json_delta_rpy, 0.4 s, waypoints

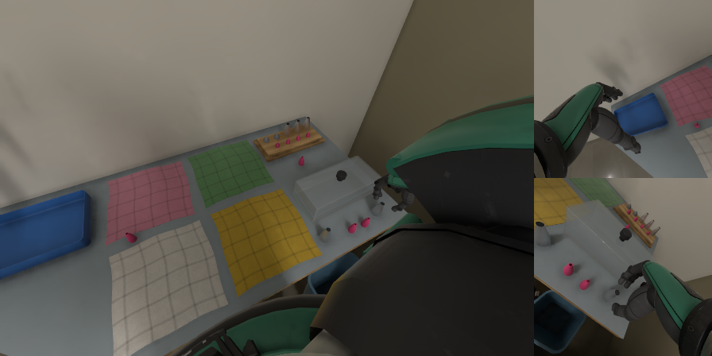R 153 -547 69, -1 -1 -100, 100 0 -1, 40, tips 15 19 124, 24 74 125, 6 75 126, -10 40 66, -21 39 60. L 545 241 376, 0 0 -100, -100 0 0, 96, tips 15 12 123, 21 -106 124, 4 -106 125, -13 -107 122, -28 -104 102. Base. Head -36 49. Camera 76 -46 591, 52 -38 -77, -58 -81 2

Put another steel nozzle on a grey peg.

{"right": {"position": {"x": 5.7, "y": 1.6, "z": -47.9}, "rotation": {"roll": 0.5, "pitch": -0.3, "yaw": 0.0}, "grip": 0.43, "thumb": {"thumb_x": 0.1, "thumb_y": 0.1, "thumb_z": 0.0}, "middle": {"middle_x": 0.0, "middle_y": 0.1, "middle_z": 0.0}, "little": {"little_x": -0.7, "little_y": 0.1, "little_z": -0.4}}, "left": {"position": {"x": 0.2, "y": -0.1, "z": 0.0}}, "base": {"forward": 0.1, "left": -0.1, "turn_left": 0.0}}
